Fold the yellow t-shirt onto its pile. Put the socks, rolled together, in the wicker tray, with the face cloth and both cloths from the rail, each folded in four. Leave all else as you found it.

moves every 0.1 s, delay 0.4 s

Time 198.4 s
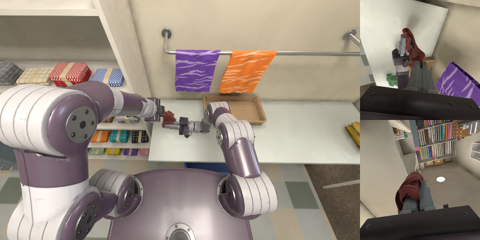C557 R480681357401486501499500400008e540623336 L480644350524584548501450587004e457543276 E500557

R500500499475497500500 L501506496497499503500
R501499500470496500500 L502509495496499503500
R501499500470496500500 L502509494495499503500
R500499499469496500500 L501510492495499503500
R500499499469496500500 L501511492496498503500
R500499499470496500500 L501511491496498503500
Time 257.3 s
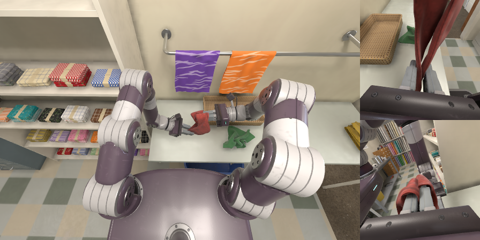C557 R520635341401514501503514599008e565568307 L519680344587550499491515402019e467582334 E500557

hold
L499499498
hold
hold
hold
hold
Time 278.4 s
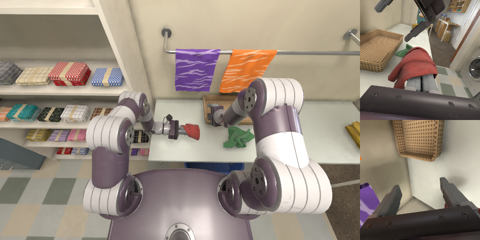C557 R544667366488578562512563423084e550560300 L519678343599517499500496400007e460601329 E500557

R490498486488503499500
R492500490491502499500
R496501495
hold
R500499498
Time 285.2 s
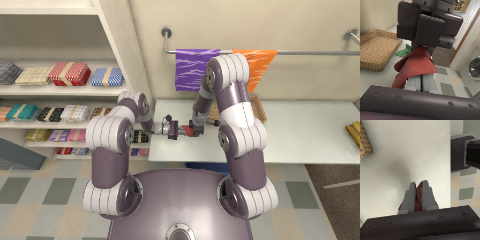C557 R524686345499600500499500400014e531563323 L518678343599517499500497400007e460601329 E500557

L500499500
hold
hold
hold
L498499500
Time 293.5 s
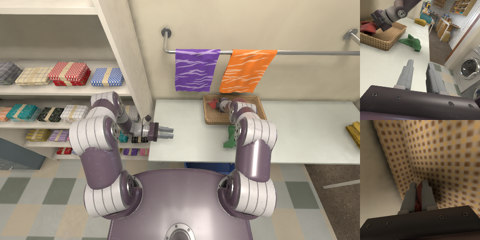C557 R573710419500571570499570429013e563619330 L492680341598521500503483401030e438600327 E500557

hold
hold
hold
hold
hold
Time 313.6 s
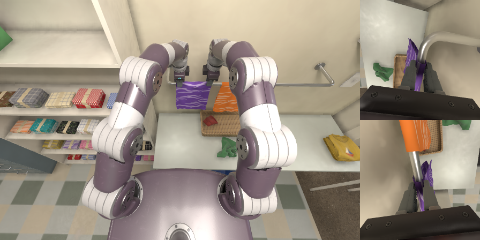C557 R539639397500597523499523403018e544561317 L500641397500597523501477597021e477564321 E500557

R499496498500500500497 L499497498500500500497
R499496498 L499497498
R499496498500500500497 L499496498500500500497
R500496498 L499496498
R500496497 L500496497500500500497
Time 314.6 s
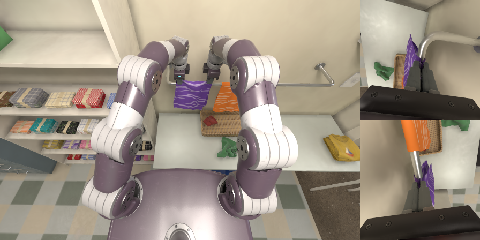C557 R540636396500597522499522403005e544559316 L500638396500597523501477597008e477562320 E500557

R500497498 L499498497
hold
R499498498
hold
hold
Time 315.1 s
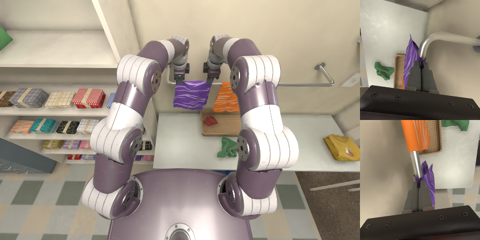C557 R540635396500597522499522403005e544559316 L500637395500597522501478597007e477562319 E500557

hold
hold
R500498498
hold
R499498498 L499498498
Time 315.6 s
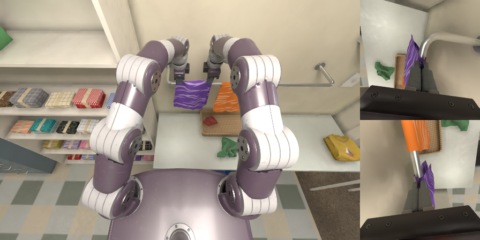C557 R539634396500597522499522403005e544558316 L500637395500597522501478597007e476561319 E500557

hold
hold
hold
hold
hold
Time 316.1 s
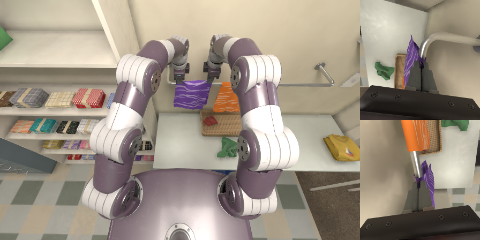C557 R539634396500597522499522403005e544558316 L500637395500597522501478597007e476561319 E500557

hold
R500487497503500500497 L499487498504500500500e499488495
R500478496507500500500 L499478497507500500500
R499476494508500500500 L500475495508500500500
R499477494508500500500 L500475493508500500500
R499477495508500500500 L499476494508500500500
R499478495508500500504 L499477495508499500500
R499479495508500500500 L499477495508499500500
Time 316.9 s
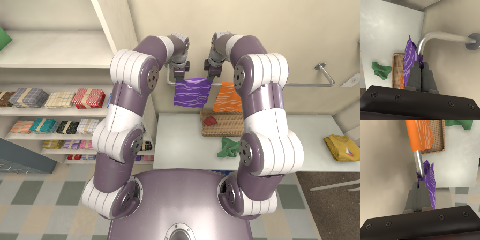C557 R540629395500596528499528404003e544555311 L500631394500596529501471596007e476557316 E500557

R500478494508500500500 L500477494508500500500
R500478492508500500500 L500477493508500500500
R499477492508500500500 L499477492508500500500
R499476492509500500500 L499476491509500500500
R499476492510500500500 L499476491510500500500
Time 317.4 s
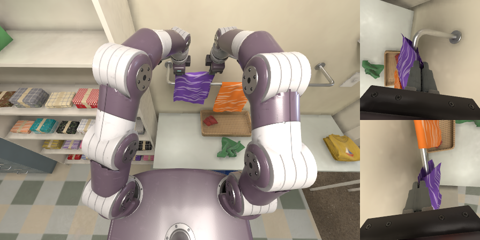C557 R539617393500591542499542409003e545548302 L500619392500590543500457590007e474548307 E500557

R499475490510500500500 L500474491510500500500
R499474489510500499500 L500473490510500500500
R499474489510500499500e502489475 L500473488510500500500
R500475488510500500500e502488475 L499475487510500500500
R499476487510500500500e503489475 L499477487510500500500
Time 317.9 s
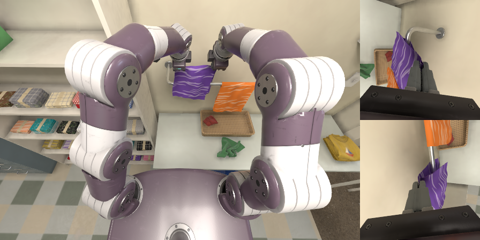C557 R539605389500582557499557418003e546542290 L500607389500582557501443582007e471541297 E500557

R499479487510500500500e502491475 L499479487510500500500
R499483487510500500500e503493476 L499483487510499500500
R500488487510500500500e503494479 L499487486510499500500
R500492485e502495480 L500492484506500500500
R499495482502500500500e502496482 L500496482
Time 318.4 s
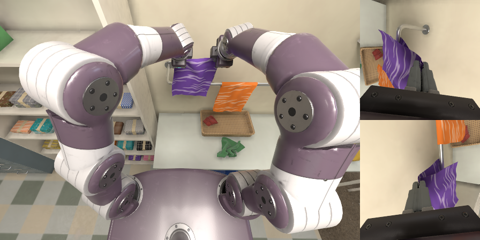C557 R539592384501570571499571430003e547536276 L500594384500570572501428570007e467535285 E500557

R499497480e502496482 L499498480500500500500
R499497479e503496481 L499498479
R499498480e503496482 L499498480
R499498481e503497484 L499498481
R499499485e502498487 L499499485
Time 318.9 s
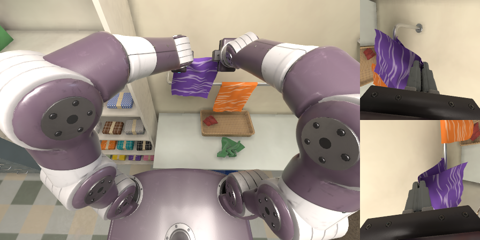C557 R539587376501561579499579439003e548533265 L500589376500561579500421561007e464532276 E500557

R500500490 L500500490
R500503495497500500500 L500503495497500500500
R500507497494500500500 L500507497494500500500
R499513498493500500500 L499513498493500500500
R499519498494500500500 L499520498493500500500
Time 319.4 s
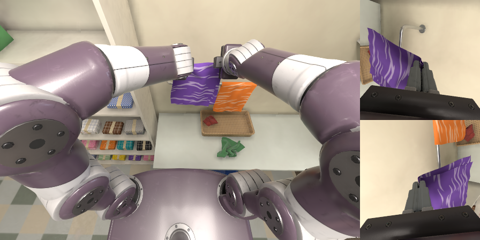C557 R539587367501562579499579438003e550532256 L500588367500561579500421561007e460531269 E500557

R499525498494500500500e498495514 L500526498493500500500
R500530497493500500500 L500530497493500500500
R500536497493500500500 L500535498494500500500
R499539497494499500500 L499540498494500500500
R499543497494500500500 L499544497493500500500
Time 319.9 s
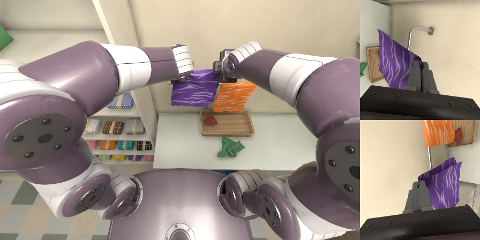C557 R539593365501569572499572431003e549531258 L500595365500569572500428569007e461531270 E500557

R500546497493500500500 L500546497493500500500
R499549497493500500500 L500549498493501500500
R499548497494500500500 L500547498494501500500
R499530497496500500500 L499530498496500500500
R499510497 L499510497
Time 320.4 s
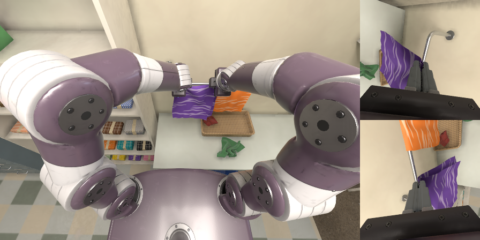C557 R539614365501577563499563423003e547531269 L500616364500577563500437577007e466534278 E500557

hold
hold
hold
L500500500
R500501501
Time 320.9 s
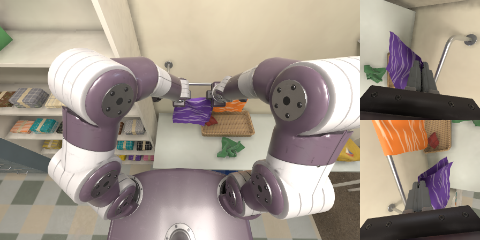C557 R539631363501582557499557418003e546535280 L500632363500582557501443582007e471539286 E500557

R500502501
R500501501
hold
hold
hold
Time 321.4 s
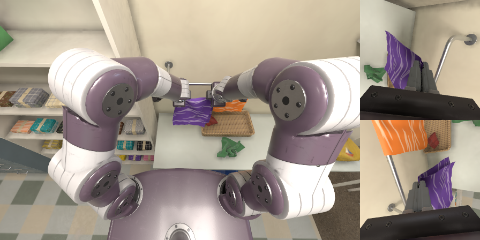C557 R539631364501582557499557418003e546536280 L500632364500582557501443582007e471539287 E500557

hold
hold
hold
hold
hold
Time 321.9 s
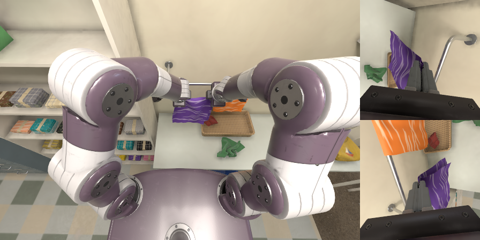C557 R539631365501582557499557418003e546536281 L500632364500582557501443582007e471539287 E500557

hold
hold
hold
hold
hold
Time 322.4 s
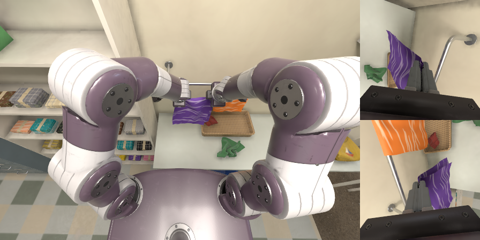C557 R539631364501582557499557418003e546536281 L500632364500582557501443582007e471539287 E500557

hold
hold
hold
hold
hold
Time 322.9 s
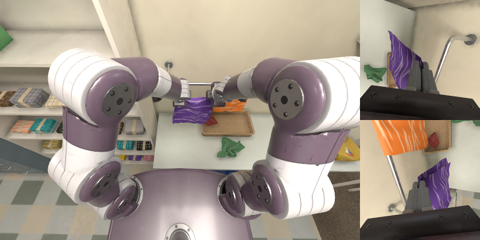C557 R539631364501582557499557418003e546536281 L500632364500582557501443582007e471539287 E500557

hold
hold
hold
hold
hold
hold
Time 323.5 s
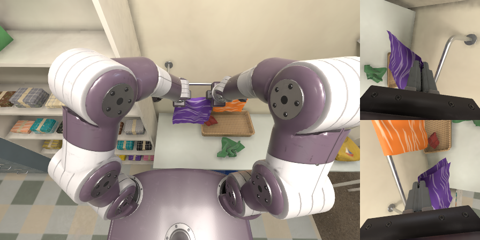C557 R539631364501582557499557418003e546536281 L500632364500582557501443582007e471539287 E500557

R499500498 L499500499
R499504498e500504500 L499504499e501502501
R500510499e500510500 L499510499e501508501
R500515499e500516500 L500516498e501514501
R499520499e500520500 L500521499e501518502
R499521498e500521500 L500521499e501519501
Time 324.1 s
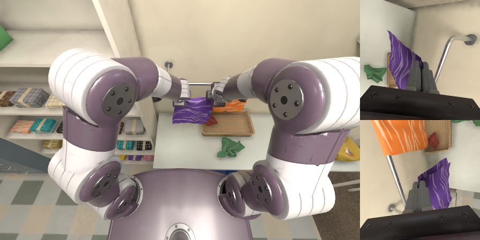C557 R539631364501582557499557418003e546536281 L500633364500582557501443582007e471539287 E500557

R500520499e500520500 L499519499e500519500
R500519498e500519500 L499518498e500519499
R499519498e500519500 L500519498e500519500
R499518499e500519500 L500518499e500519500
R499517499e500518500 L500517499e499519499
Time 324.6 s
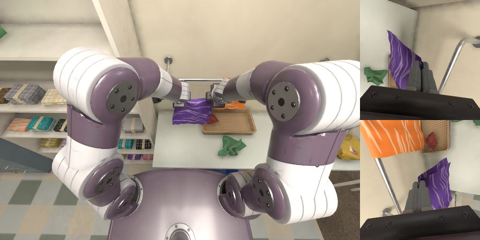C557 R539633364501582557499557418003e546536281 L500634364500582557501443582007e472538288 E500557

R500519499e500519500 L499518499e499519499
R499519498e500520500 L499519498e500519500
R499518499e500519499 L499518498e500519500
R499518499e500519500 L500519499e500519500
R500518498e500519500 L500518499e500520500
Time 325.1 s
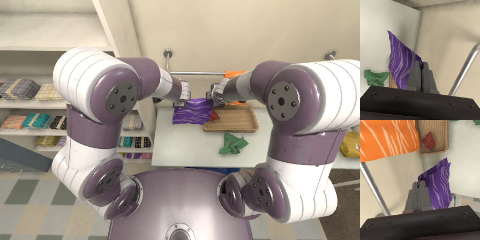C557 R539633364501582557499557418003e546536281 L500634364500582557501443582007e472538288 E500557

R500519498e500519500 L500518499e500519500
R500518499e500519500 L499517499e499518499
R499518499e500519500 L499519499e500519500
R499517499e500518500 L500518499e500519499
R499518499e500519500 L500518498e500519499
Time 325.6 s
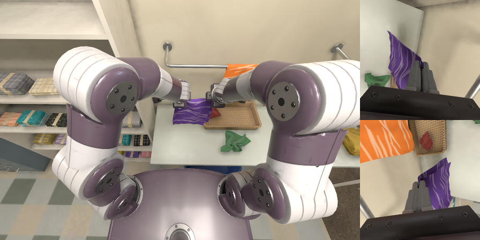C557 R539633364501582557499557418003e546536281 L500634364500582557501443582007e472538288 E500557

R500519498e500519500 L499518498e500519499
R500517498e500518499 L499517499e499518499
R500513499e500515499 L500513499e498517498
R499507499e500510499 L500507499e498511497
Re500505499
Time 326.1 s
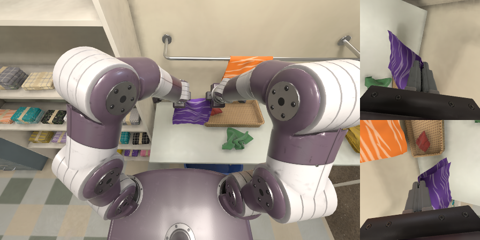C557 R539633364501582557499557418003e546536281 L500634364500582557501443582007e472538288 E500557

hold
hold
R500500499
hold
hold
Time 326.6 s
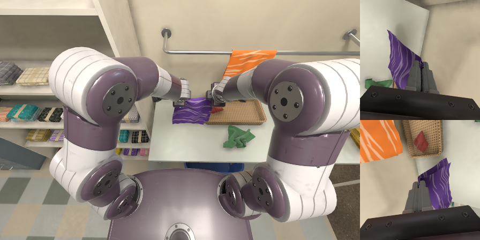C557 R539631364501582557499557418003e546536281 L500632364500582557501443582007e472538287 E500557

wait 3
R498504503498501501500 L498504505498502499500
R497508508496502503500 L497508511496505499500
R496511512495503504500 L497511515495506499500
R496511513495503504500 L497511516495506499500
R497510511495503503500 L497510515495506499500
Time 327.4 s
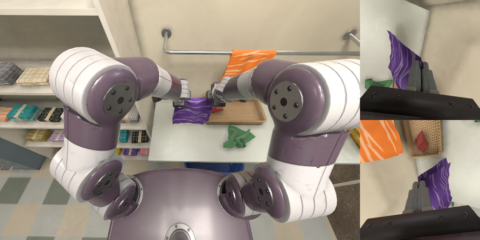C557 R539631364501582557499557418003e546537281 L500633364500582557501443582007e472538288 E500557

R497510510495503503500 L497509513495506499500
R496510509495503504500 L497509512495506498500
R496510510495503504500 L496509513495505499500
R496510510495503503500 L497509514495505499500
R497510511496503503500 L498510514496506499500
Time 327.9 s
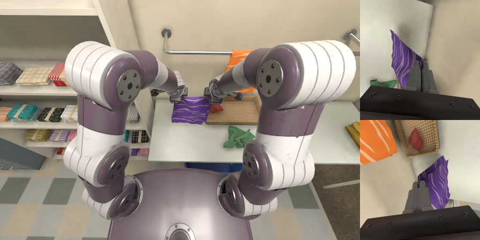C557 R538637370499587550492549413003e545537292 L499638371507587549508450587007e472541296 E500557

R496511512 L497510516
R496512512 L496511516
R496512512502500500500 L496512516502500500500
R496512513 L496512516
R496512513502499501500 L497512517502499500500
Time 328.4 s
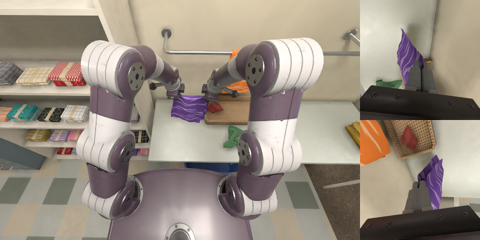C557 R536643376496591541484540410003e544542302 L497644379513591540516459590007e471546306 E500557

R496513513 L497512518502499500500
R496513513502500500500 L496512517502500500500
R496512513502500500500 L496511517503500500500
R496512513 L496511517
R496513510 L497512514502499501500
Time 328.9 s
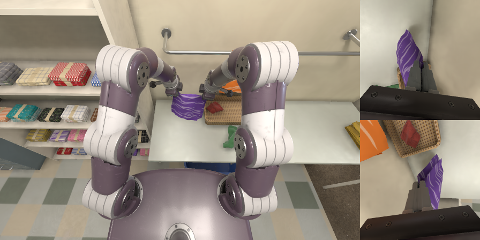C557 R534650384495590542484541410003e543548310 L496650388513590541516458589007e472553314 E500557

R496515499 L497515501500499501500
R496517486498500500500 L496518486498500501500
R496518478496500500500 L496518479497500501500
R496518477495501500500 L496518478496500501500
R496519478496501499500 L496519479495500501500
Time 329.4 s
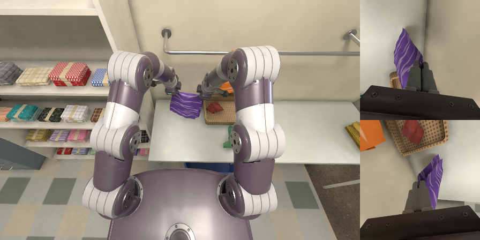C557 R532658391494590544484543411003e541555318 L494657397513589543516455588007e472560321 E500557

R496520479496500499500 L496520479495500501500
R495519479495500499500 L496520479496500501500
R496518478495501500500 L496519479496500502500
R496519478496501499500 L496519478496500502500
R496519477496500499500 L496519478496500501500
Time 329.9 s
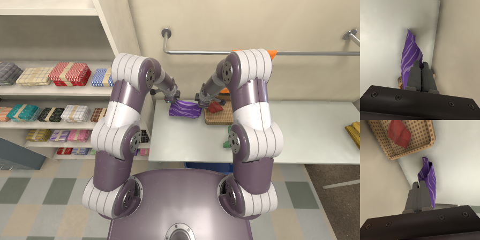C557 R530668382495592539483538409003e539557320 L492668389511592538517461591007e473562322 E500557

R496519477496500499500 L496519479496500501500
R496519478496501500500 L496519479495499501500
R496520478495501500500 L497519479495499501500
R496519478495500499500 L497519479496500501500
R496519478496500499500 L496519479497500501500
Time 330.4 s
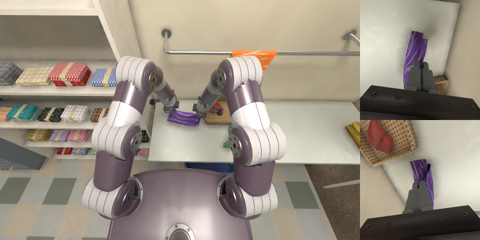C557 R528678371496595531483530406003e537562320 L490678378509595531518468593007e474565323 E500557

R496519478497500499500 L496519478497500501500
R496519477497500500500 L496519478497500501500
R496519478497500500500 L496519479497500501500
R496520478497500500500 L497519479497500501500
R496519478497501499500 L497519478497500502500
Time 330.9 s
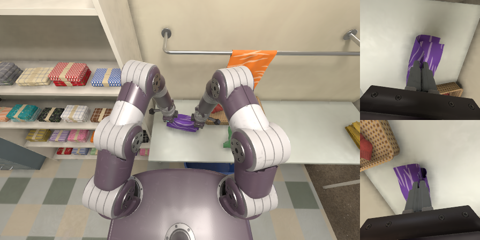C557 R526689360498597523483523404003e534569318 L488689367507597523517476596007e475570325 E500557

R496519478497500499500 L496519478498500502500
R496518478497500500500 L496519478498500501500
R497519478497500500500 L496519477498500501500
R497519479497500500500 L496520478497500501500
R496519479497500500500 L496520478497500501500
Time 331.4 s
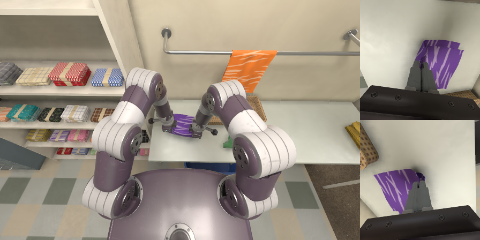C557 R524700349499598518483517403003e532578314 L486700357505598517518482597007e476577325 E500557

R496519479497500500500 L496519478497500501500
R497519478497500500500 L496519478497500501500
R497517479498500500500 L496517480497500501500
R498510487 L497511487
R499503495499500500500
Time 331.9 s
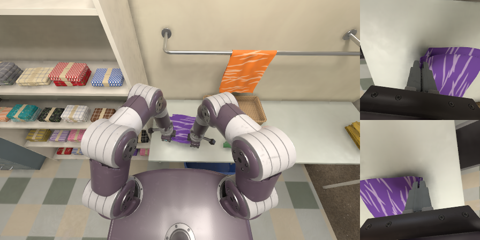C557 R522710339499599512483512402003e530587312 L484710346503599513518487597007e476586320 E500557

hold
hold
hold
hold
R500498498 L501499499
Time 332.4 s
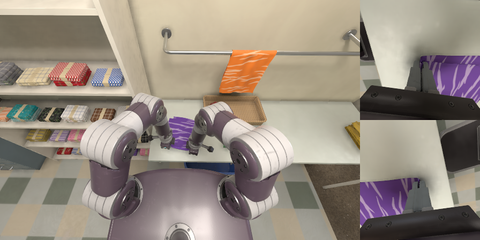C557 R521717332500600509483509402003e528593309 L482718339502600509518491598007e476592318 E500557

R500497498
hold
hold
hold
R500500498498500500490 L500500499498500500500
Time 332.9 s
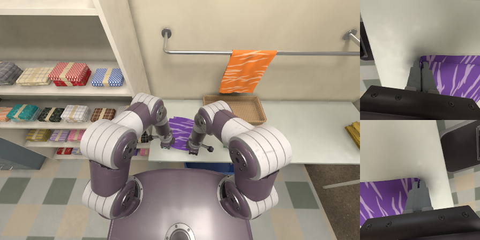C557 R521717331500600509483509402003e528592310 L483717338502600509518491598007e476592318 E500557

R500501497496500500500 L500502498497500501500
R499502497495501500500 L500503498496499501500
R499502496496501500514 L500502498496500501510
R499501494498500500500 L499501494497500501500
R499500491499500500509 L499500490499500500509
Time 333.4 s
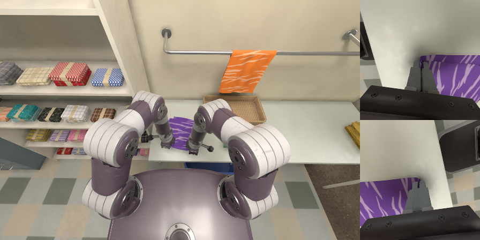C557 R521717331500600507483507402003e528592311 L483718339502600507518493598007e476592320 E500557

R499499490 L499499490500500500500
R499499492500500500509 L499499492500500500508
R499500494 L499500495
R499500495 L499500495
R499500495 L499500494
